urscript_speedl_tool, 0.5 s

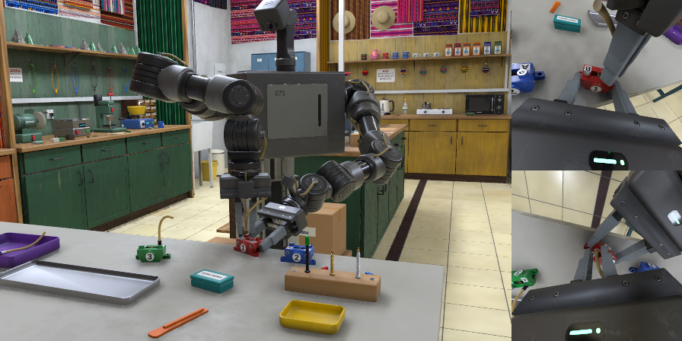R -27 298 1099, 0 100 0, 100 0 8, 17. L -9 329 1090, -68 40 -62, -68 0 74, 54. Camera 347, 0 15 99, 100 2 0

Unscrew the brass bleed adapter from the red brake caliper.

speedl(in_tool([-0.001, 0.000, 0.000, 0.00, 0.00, -0.05]), a=5) # right
rq_move(255) # right
speedl(in_tool([0.000, 0.000, 0.000, 0.00, 0.00, 0.00]), a=5) # left
rq_move(152) # left
